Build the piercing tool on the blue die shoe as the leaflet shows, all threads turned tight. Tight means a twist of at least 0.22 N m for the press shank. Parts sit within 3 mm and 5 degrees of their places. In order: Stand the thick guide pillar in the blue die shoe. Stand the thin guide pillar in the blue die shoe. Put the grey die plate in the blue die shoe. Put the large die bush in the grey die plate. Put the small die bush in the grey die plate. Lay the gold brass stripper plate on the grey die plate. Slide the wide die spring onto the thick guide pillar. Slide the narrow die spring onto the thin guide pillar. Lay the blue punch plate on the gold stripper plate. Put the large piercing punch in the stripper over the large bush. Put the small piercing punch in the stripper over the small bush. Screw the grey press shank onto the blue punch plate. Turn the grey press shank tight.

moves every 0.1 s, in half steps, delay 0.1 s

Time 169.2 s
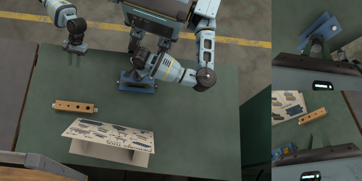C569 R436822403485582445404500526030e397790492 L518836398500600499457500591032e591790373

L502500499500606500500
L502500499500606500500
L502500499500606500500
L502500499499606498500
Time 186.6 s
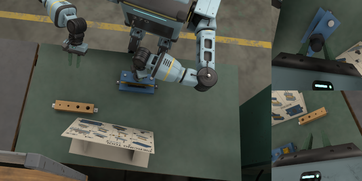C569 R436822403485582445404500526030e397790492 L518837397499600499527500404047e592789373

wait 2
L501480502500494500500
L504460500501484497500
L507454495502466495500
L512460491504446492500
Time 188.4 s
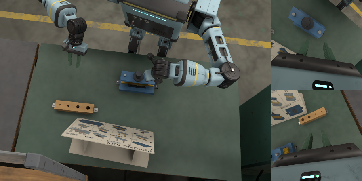C569 R436822403485582445404500526030e397790492 L536815385493597523596500529047e614779375

L528488472508434505500
L528490472508434505500
L528492472507434506500
L529494470505434509500
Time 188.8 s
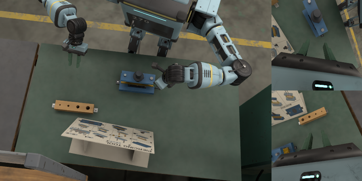C569 R436822403485582445404500526030e396790492 L543812378475595521564500577047e631779380

L529494470505432509500
L529496468505432509500e557498532
L529498468503434509500e556496535
L531498467502434510500
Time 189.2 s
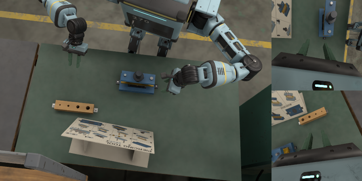C569 R436822403485582445404500526030e397790492 L549811372462592509524500597047e641779385

L532500467500434511500
L534504464497434510500
L534506464497432510500
L534510466497432510500
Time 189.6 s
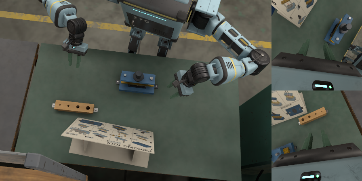C569 R436822403485582445404500526030e397790492 L556812364456589488474500597047e652780393

L534514466495434508500
L533520469495434508500
L528526472494434507500
L524530478491436505500e497500499
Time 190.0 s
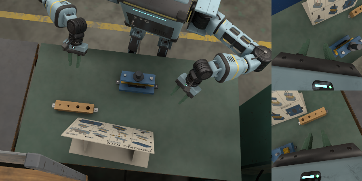C569 R436822403485582445404500526030e397790492 L563815357462585463430500572047e657782398

L516528486493448505500e491500493
L510520492495462504500
L503514497498480501500
L500504500
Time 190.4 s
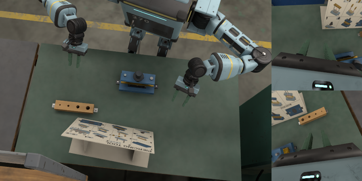C569 R436822403485582445404500526030e397790493 L566821354475582448410500543047e656783397

L500500500500500500500
hold
hold
hold
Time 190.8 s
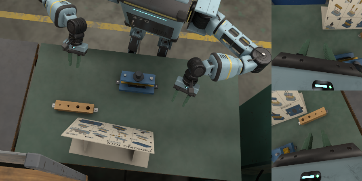C569 R436822403485582445404500526030e397790493 L566821354475582448410500543047e656783397

hold
hold
hold
hold
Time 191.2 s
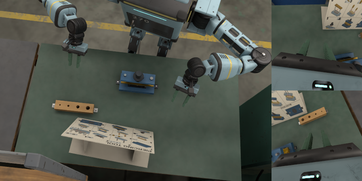C569 R436822403485582445404500526030e397790493 L566821354475582448410500543047e656783397

hold
hold
hold
hold
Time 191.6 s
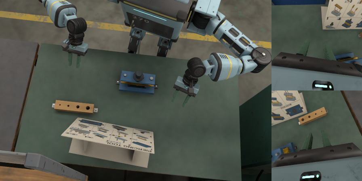C569 R436822403485582445404500526030e397790493 L566821354475582448410500543047e656783397

done
